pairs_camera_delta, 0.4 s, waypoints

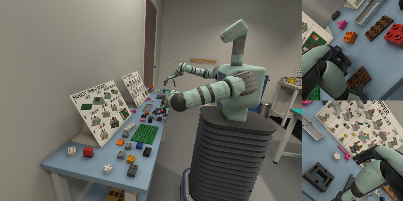R 182 -145 1337, -5 94 34, -98 -12 19, 81, tips 13 -10 103, 18 89 104, 3 90 105. L 68 120 1059, -4 94 33, 96 13 -25, 28, tips 13 -11 90, 13 -67 91, 6 -37 62. Base. Camera 483, 5 -94 -33

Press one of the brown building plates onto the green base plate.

R: position x=+0 y=+0 z=-1 thumb thumb_x=+0 thumb_y=+0 thumb_z=+0 index index_x=+0 index_y=+0 index_z=+0 middle middle_x=+0 middle_y=+0 middle_z=+0 | L: position x=-1 y=+20 z=+8 rotation rx=+0.3 ry=+0.0 rz=+0.2 grip=+1 thumb thumb_x=+0 thumb_y=+1 thumb_z=+0 index index_x=+0 index_y=+0 index_z=+0 middle middle_x=+0 middle_y=+0 middle_z=+0 | base forward=-1 left=+0 turn_left=+0.0
